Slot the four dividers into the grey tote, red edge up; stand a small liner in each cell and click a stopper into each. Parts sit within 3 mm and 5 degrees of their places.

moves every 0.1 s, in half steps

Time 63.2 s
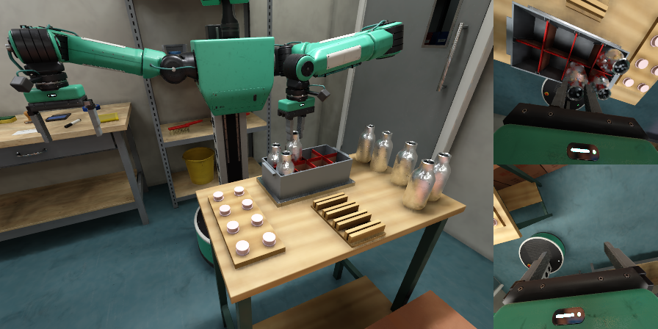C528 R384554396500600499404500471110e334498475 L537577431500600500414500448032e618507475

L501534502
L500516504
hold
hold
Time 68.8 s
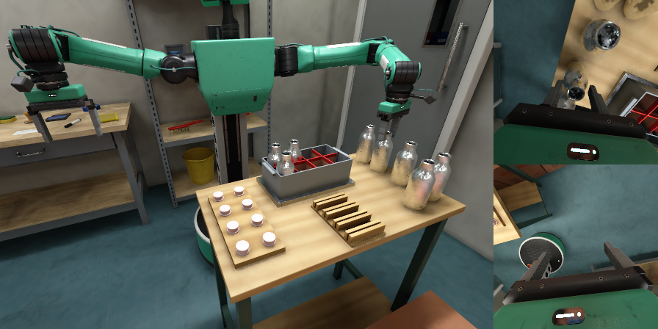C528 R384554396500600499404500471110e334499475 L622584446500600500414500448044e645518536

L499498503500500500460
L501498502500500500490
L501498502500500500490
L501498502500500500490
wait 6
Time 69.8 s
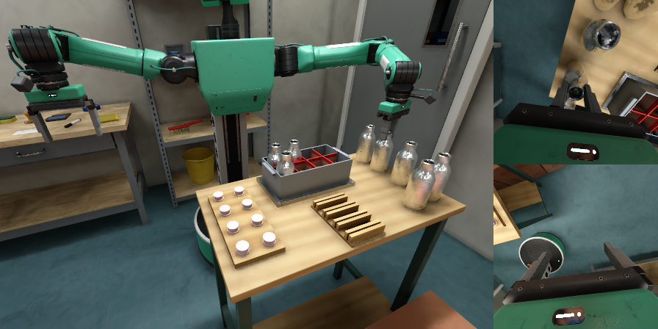C528 R384554396500600499404500471110e334499475 L623584446500600500414500448031e645518536

L498484501
L496466502
L488440499
L477420493
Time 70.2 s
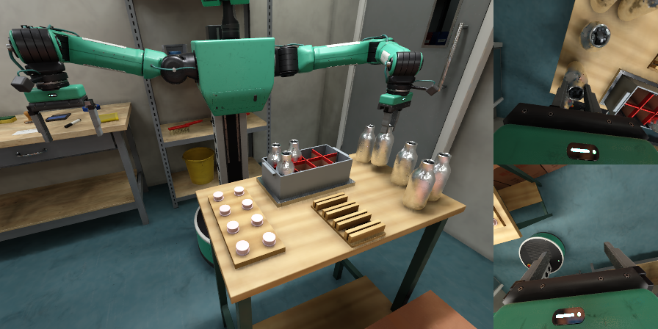C528 R384554396500600499404500471110e334499475 L621575445500600500415500448031e645517536

L456414485
L436420477
L422434470
L412448468e486462436
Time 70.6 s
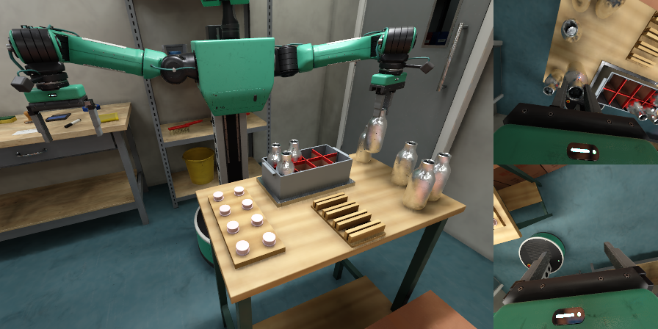C528 R384554396500600499404500471110e334498475 L607559440500600500414500448031e643511527

L407460466
L404466465
L404470465
L404472465e468468422
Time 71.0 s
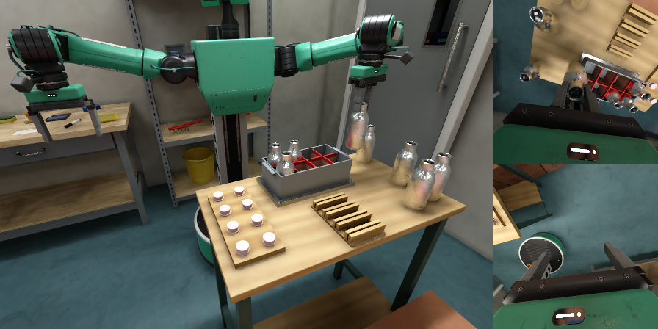C528 R384554396500600500404500471110e334498475 L586553432500600500414501448031e638504511

L403472466e464466422
L404472465e459470422
L404474465e452472421
L404476465e449476422
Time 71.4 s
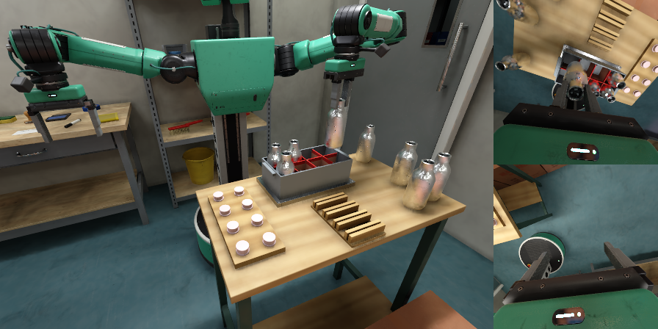C528 R384554396500600500404500471110e334498475 L565547424500600501414501448031e629497495

L404480465e446478426
L405490467e442482428
L419506472e446492435
L437522478e459502450
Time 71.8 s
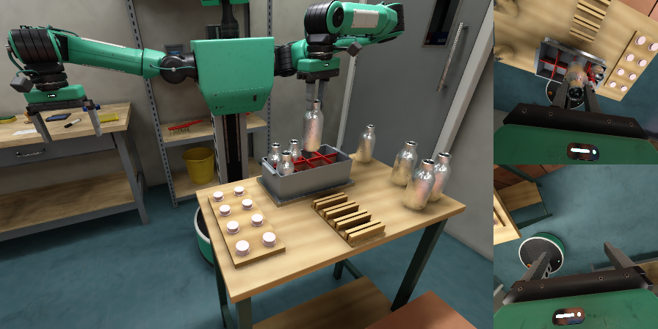C528 R384554396500600500404500471110e334498475 L546547417500600501414501448031e617493479

L465526487
L488522497
L499512503
hold
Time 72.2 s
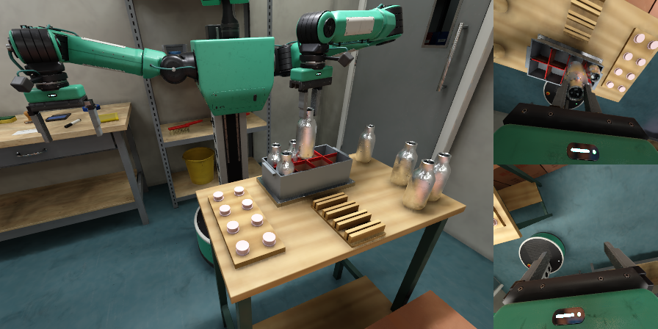C528 R384554396500600499404500471110e334498475 L543551415500600500414500448031e614495475

hold
hold
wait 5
L503498503
hold
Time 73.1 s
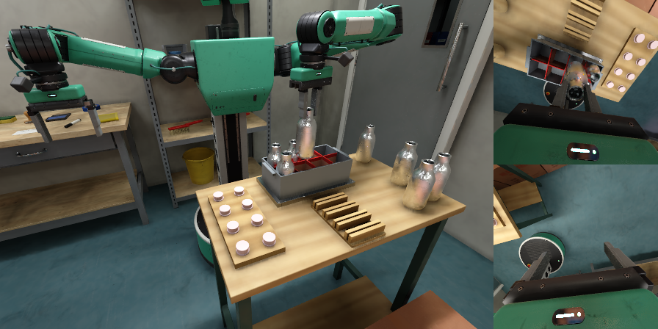C528 R384554396500600500404500471110e334498475 L543551415500600500414500448031e615495475

hold
hold
L502508504
L501520502
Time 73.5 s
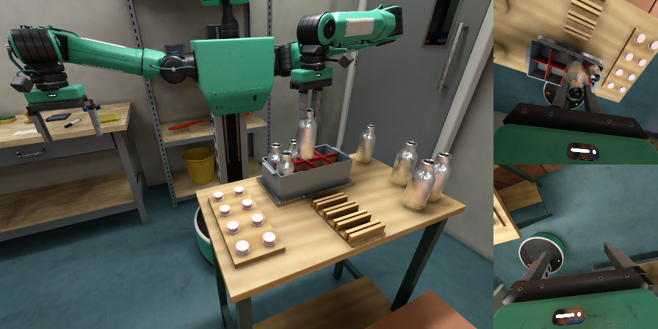C528 R384554396500600499404500471110e334498475 L543553415500600500414500448031e615495475

L503532501
L503540501
L501546502
L501550502
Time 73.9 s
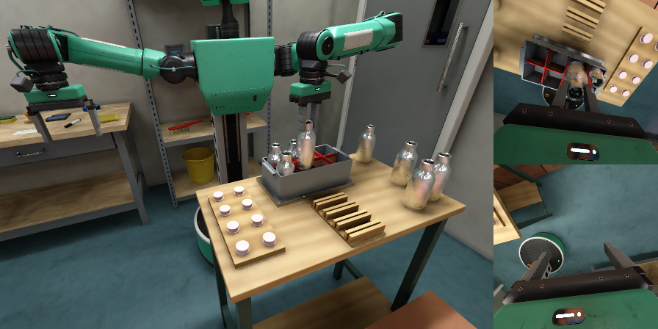C528 R384554396500600500404500471110e334498475 L543562415500600500414500448031e615500474

L501560502e500526491
L501570502e500530491
L501570502e500530491
L502560504
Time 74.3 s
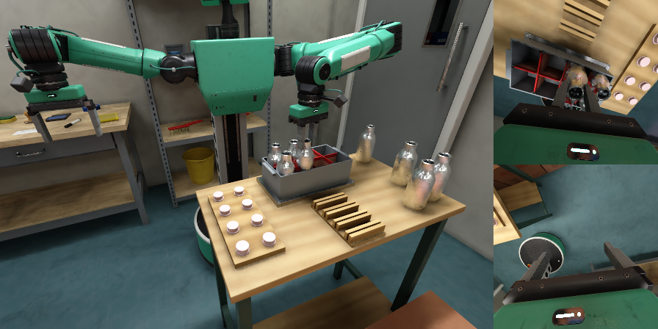C528 R384554396500600500404500471110e334498475 L543577415500600500414500448031e615506473

L502542504
L501524502
L501510502
L502502504
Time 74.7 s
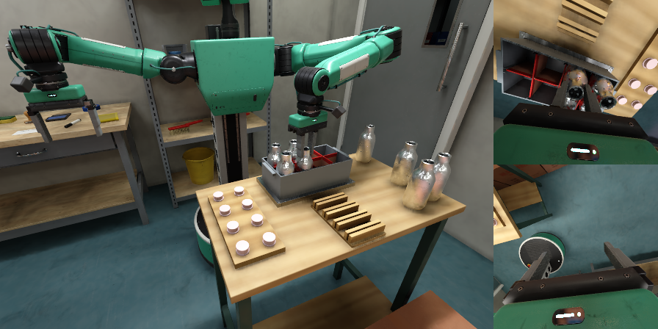C528 R384554396500600500404500471110e334498475 L543582415500600500414500448031e615509472

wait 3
L499498503
L499500503
L500502504
L502506504500500500521
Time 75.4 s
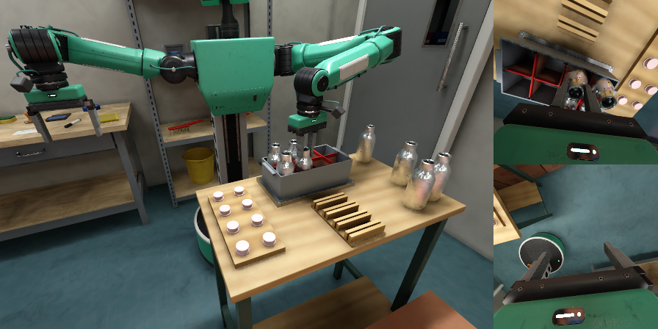C528 R384554396500600500404500471110e334498475 L543582415500600500414500448031e615509472

hold
hold
hold
L501496502
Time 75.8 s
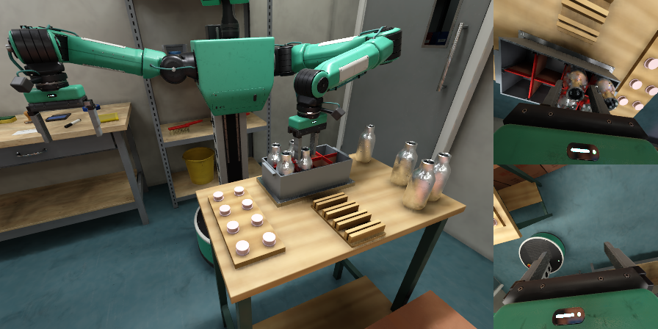C528 R384554396500600500404500471110e334498475 L543583415500600500414500448052e615510471

L501482502
L502464504
L511444510
L527430521
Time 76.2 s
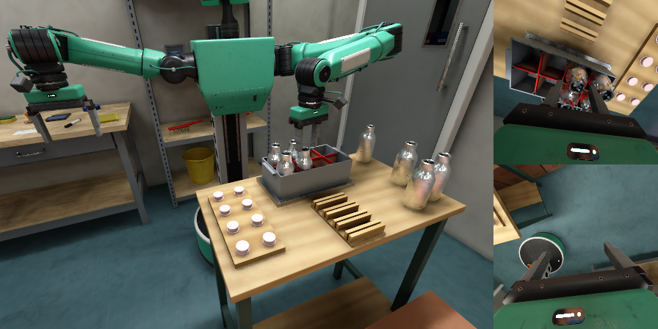C528 R384554396500600500404500471110e334498475 L544574416500600500414500448052e616507473

L555438538
L578460554e557486575
L591482564e563498588
L595496566e561508593
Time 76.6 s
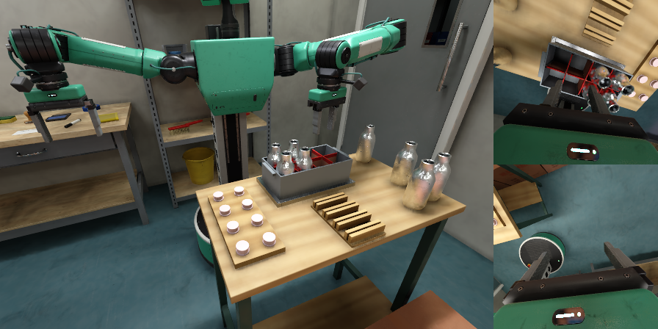C528 R384554396500600499404500471110e334498475 L561567427500600500414500448052e627503488

L595504566e555516596
L595508566500500500500e552520604
L592508565
L595508566
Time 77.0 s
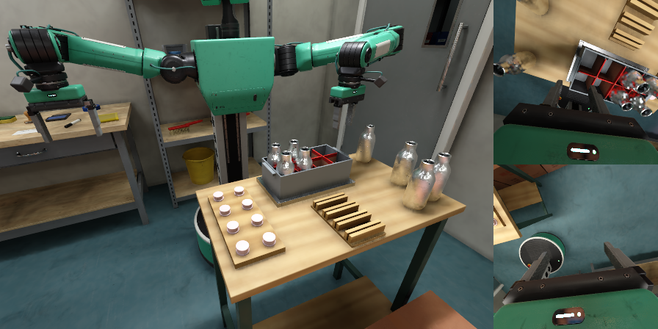C528 R384554396500600500404500471110e334498475 L581569441500600500414499448052e639508511

L595508566
L594508565
L594508565
L591508564
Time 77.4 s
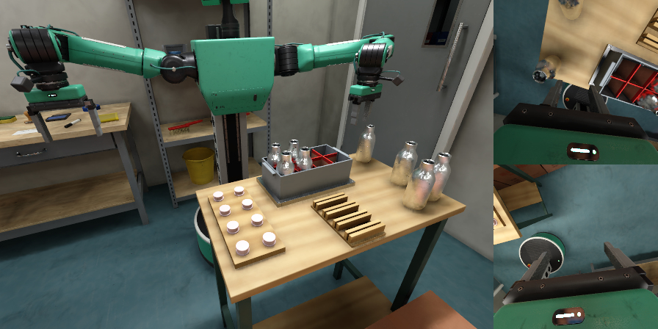C528 R384554396500600500404500471110e334498475 L601571455500600500414499448052e645515535

L582508559
L570506551
L550504536
L530502521
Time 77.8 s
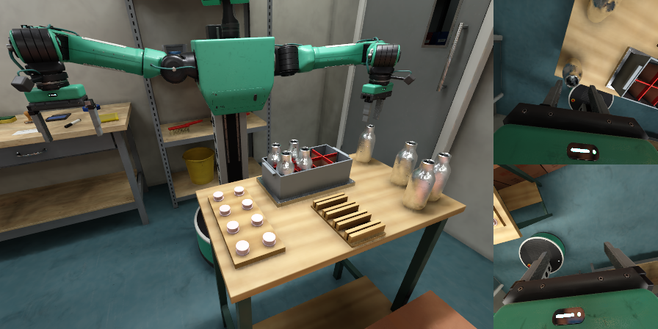C528 R384554396500600499404500471110e334498475 L615572464500600500414499448052e645520552

L513500509
hold
hold
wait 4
L498500501
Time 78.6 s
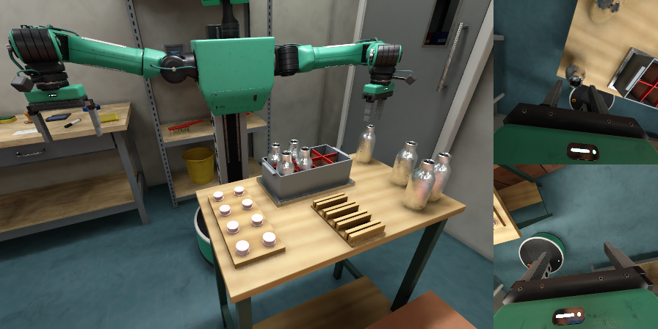C528 R384554396500600499404500471110e334498475 L616572464500600500414500448052e644520553

hold
hold
hold
L501510502
L502522504
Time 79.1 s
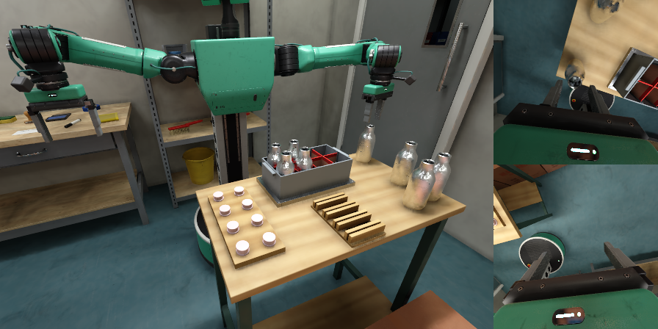C528 R384554396500600499404500471110e334498475 L616573464500600500414500448052e644520553

L502538504
L500548504
L500540504
L501524502
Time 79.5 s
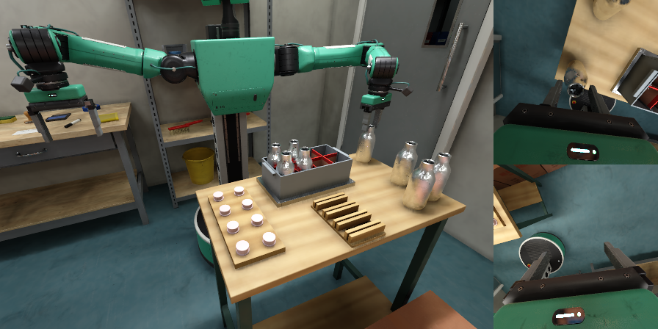C528 R384554396500600499404500471110e334498475 L616582465500600500414500448052e644522553

hold
L499502503
L499500503500500500460
L499498503500500500460
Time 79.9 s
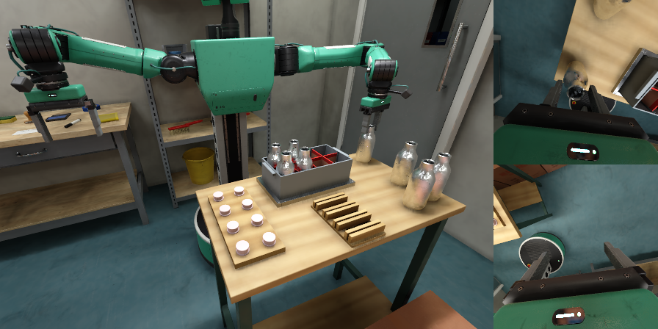C528 R384554396500600499404500471110e334498475 L616584465500600500414500448044e645522553

L501498502500502500460
L501498502500500500490
L500498500500500500490
L498498501500500500490
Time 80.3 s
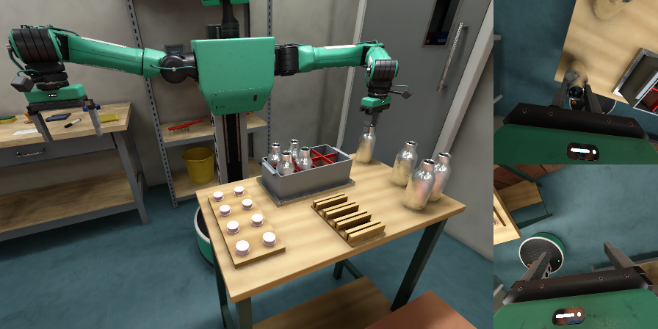C528 R384554396500600499404500471110e334498475 L616584464500600500414500449032e645522553

hold
hold
hold
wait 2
L499482503
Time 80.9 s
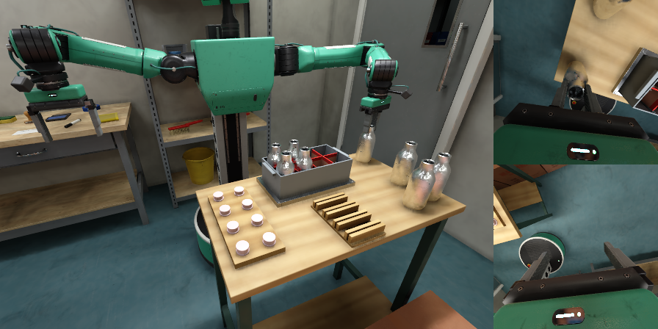C528 R384554396500600499404500471110e334498475 L616584464500600500414500449032e645522553

L496464502e498488496
L482438495e500480487
L465418485
L443414476
